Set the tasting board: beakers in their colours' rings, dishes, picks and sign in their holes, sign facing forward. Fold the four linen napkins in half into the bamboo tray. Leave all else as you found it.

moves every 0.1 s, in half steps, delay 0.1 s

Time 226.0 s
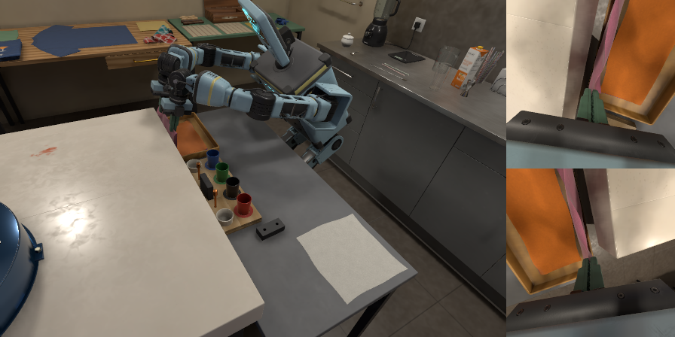C540 R406673544477596487416473454002e446635621 L425673508477597488585526547002e512632498

R524516513495500509500e489498543 L523514511495500509500
R526514512496500506500e491498537 L524512513497500508500
R522514514496500506500 L523514511495500509500
R521516512495500509500 L521516512495500509500
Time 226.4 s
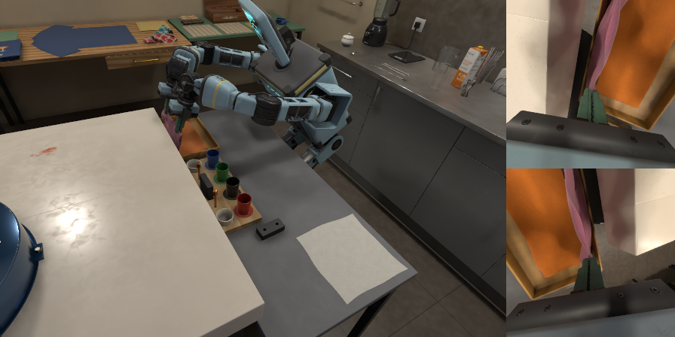C540 R411676546470594484417466455002e444636629 L430676511470594484582534546002e517633491

R520518511495500509500 L521518512495500509500
R520518511495500509500 L520518511495500509500
R520518511495500509500 L520518511495500509500
R520518511495500509500 L518518511495500509500
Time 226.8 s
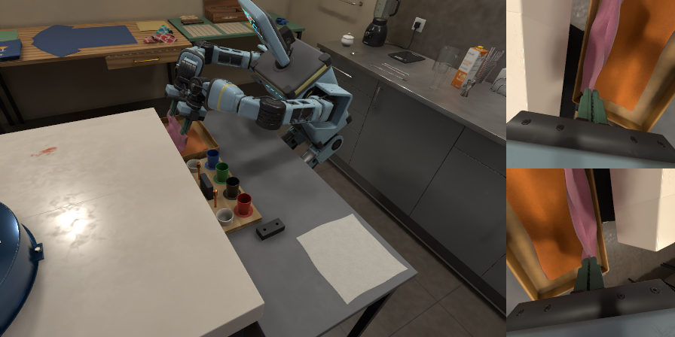C540 R415680549464591481420459456002e442637635 L435680513464591480580541544002e521634485

R518520511495500509500 L518518511495500509500
R520520511495500509500 L520520511495500509500e512496488
R521518512495500509500 L520520511495500509500e512498488
R521518512495500509500 L520518511495500509500
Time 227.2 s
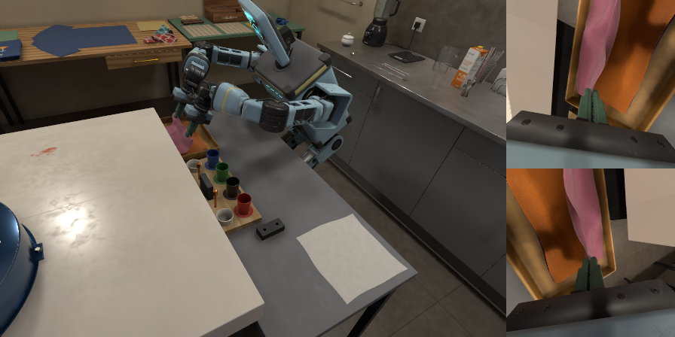C540 R420684551457587477423452458002e441639640 L439684516457588477576548543002e524634482

R518520511495500509500 L520518511495500509500
R520518511493500510500 L520516511495500509500
R520516511493500510500e499504516 L520516511495500509500
R518514510495500509500e500498513 L518516511493500510500
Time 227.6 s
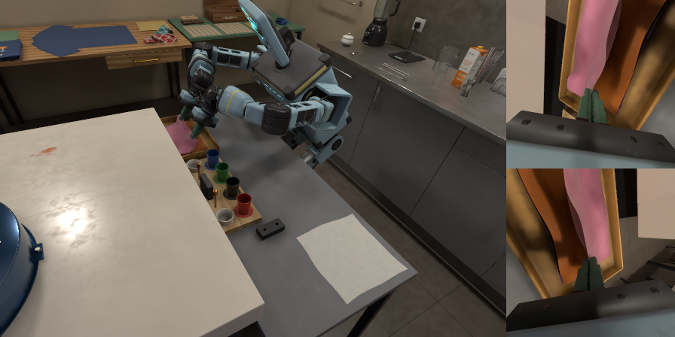C540 R424689554451583473427444460002e440642644 L444688518452584474573555541002e526635480

R516514510496500511500e500502509 L518514510493500510500
R518514510496500511500 L518514510495500509500
R518514510495500509500 L517514508495500509500
R515510509494500507500 L515510509495500509500
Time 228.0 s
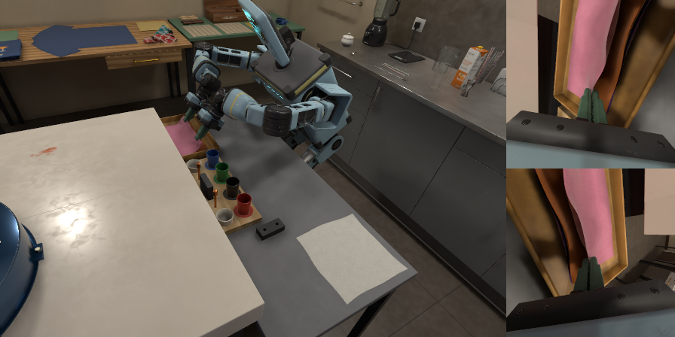C540 R428692556445578471432438462002e440642646 L448692520446579470569562538002e527636478

R512508508496500506500 L512508508496500506500
R510508507498500505500 L510506507497500503500
R508506503 L508506503497500503500
R505504502499500503500 L505504502
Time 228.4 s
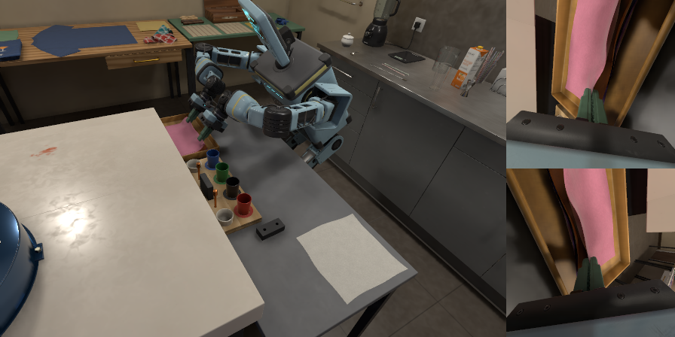C540 R431693557442575469434434464002e440644648 L450693522442575468566566537002e527637478

R503502501 L503502501
hold
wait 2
R500500500500500500514 L500500500501500502514
hold
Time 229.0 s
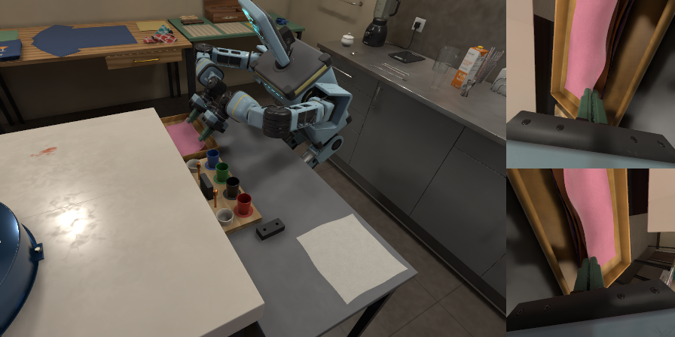C540 R431694558441574468435433464002e440645648 L451694522442575468565566536002e527638478

hold
hold
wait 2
R503494503 L503496503
R507490506 L506490504
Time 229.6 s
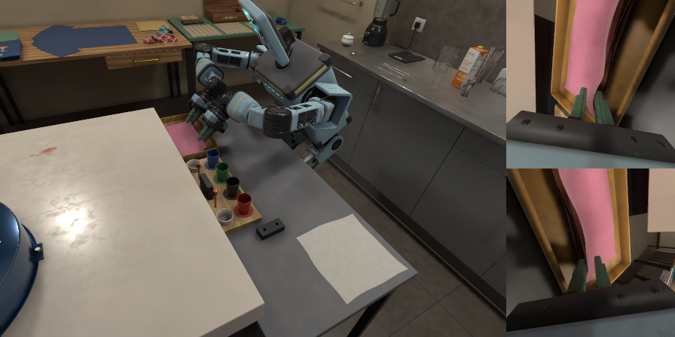C540 R431694558441574468435433464016e440645648 L451694522441574468565567536016e527638478

R512484508 L511484506
R515482509 L515482509497500499500
R519476509 L520476511
R523474511499500498505 L523472511499502498505e507476501
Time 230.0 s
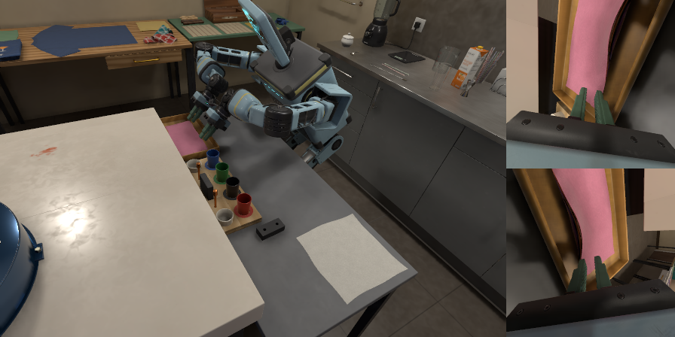C540 R434691559441574468435433464016e440643649 L453691523441574468565567536016e527636478

R524474509502498495500 L523476507504500494500e509476500
R522480505508500488508 L522480505508500488505
R522482501510500484500 L522482501509500485500
R524482500510500482505 L523482498510500482506
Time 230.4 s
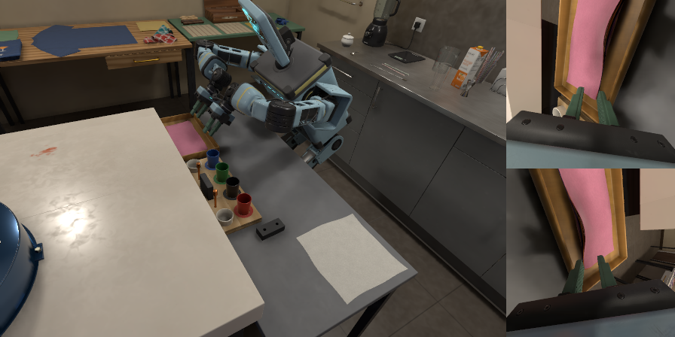C540 R439685561445578470432437463026e440640649 L458685525445578470568563537026e529631477

R525482502510500482500 L524482500510500482500
R524484500510500482505 L523482503510500482505
R524482500510500482500 L522484501510500482500
R522482501509500485505e504482489 L524482500508500483505
